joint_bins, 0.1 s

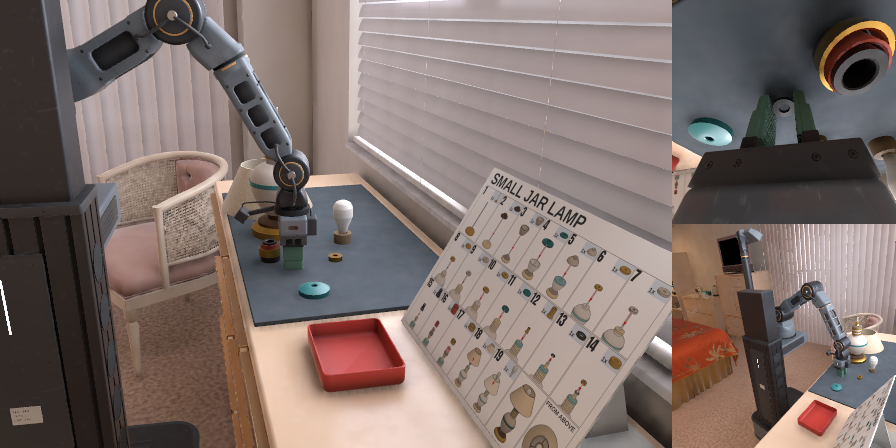R joints 95 51 100 0 29 -2, 18 -456 28, 0 0 -100, 100 -7 0, 24. Torso joints 512. Base. Camera -1107 -350 498, 93 -16 -33, -17 -99 0

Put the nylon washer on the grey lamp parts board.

128 129 127 128 127 128 54 128 128 128 128
